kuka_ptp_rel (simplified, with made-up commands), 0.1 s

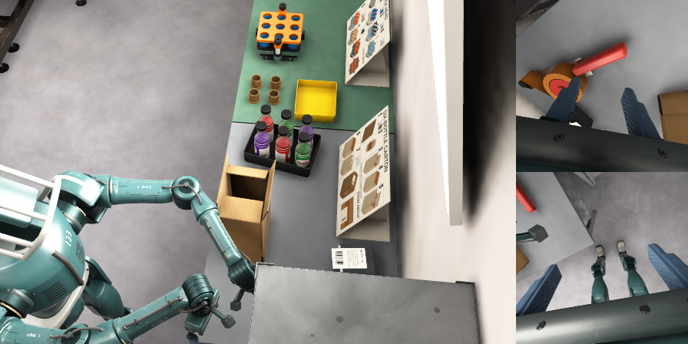R joints 111 -1 -96 45 110 -101 47, 551 -1 1234, -1 -1 -100, 1 -100 1, 110. L joints 85 27 -94 66 69 -78 -75, 635 223 1014, 27 20 -94, -87 47 -15, 52. Torso joints 498. Base. Camera 914 -475 2703, -23 54 -81, 93 36 -2

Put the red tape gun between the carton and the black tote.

L: PTP_REL {A1 -0.90, A2 1.05, A3 -2.05, A4 2.18, A5 -4.59, A6 3.75, A7 -2.79}
